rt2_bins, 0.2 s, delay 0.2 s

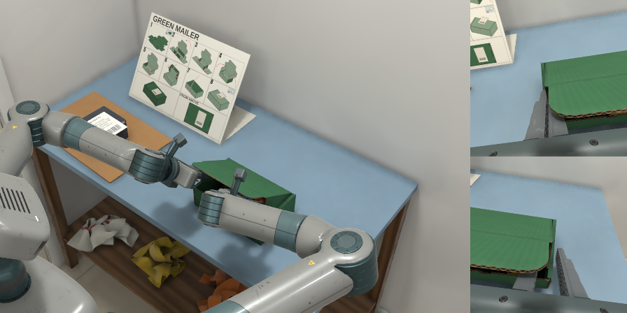R 680 -145 110, 75 -9 -65, -12 -99 0, 28. L 705 68 110, 75 -8 -66, -11 -99 0, 2. Base. Camera -231 -630 1237, 62 40 -67, 54 -84 0

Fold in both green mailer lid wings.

0 125 103 134 142 148 152 200 128 128 128 128 128 128 255 128 128 128
